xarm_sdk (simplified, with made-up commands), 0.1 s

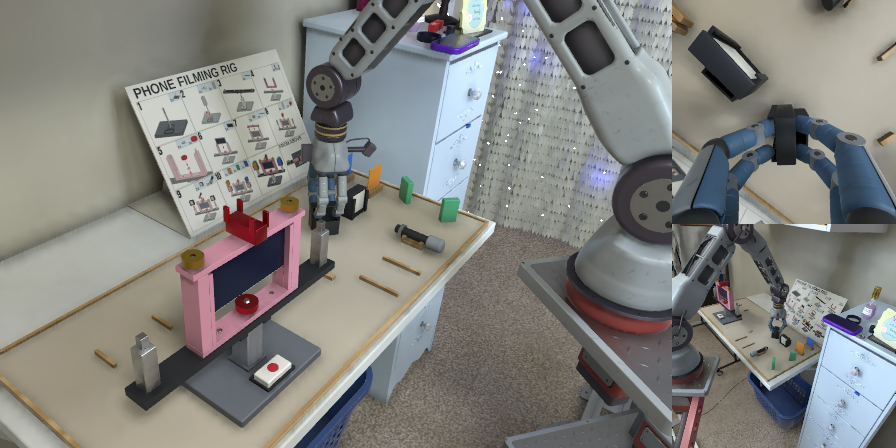R 648 -395 879, 0 0 -100, 3 100 0, 16, tips 17 -14 144, 18 17 145, -18 18 145, -18 -20 145. Base. Camera 940 519 1429, -28 -80 -52, -96 28 7
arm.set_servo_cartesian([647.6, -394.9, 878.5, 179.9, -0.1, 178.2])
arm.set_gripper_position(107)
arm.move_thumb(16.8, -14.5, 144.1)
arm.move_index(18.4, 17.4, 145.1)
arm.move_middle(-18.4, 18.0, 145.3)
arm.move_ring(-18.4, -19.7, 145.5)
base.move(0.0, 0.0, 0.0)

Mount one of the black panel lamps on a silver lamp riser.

arm.set_servo_cartesian([647.6, -394.9, 878.8, 179.9, -0.1, 178.2])
arm.set_gripper_position(6)
arm.move_thumb(18.4, 4.7, 134.3)
arm.move_index(18.4, -13.7, 128.0)
arm.move_middle(-18.4, -15.0, 128.2)
arm.move_ring(-18.4, 14.3, 127.9)
base.move(-0.1, 0.1, 0.0)
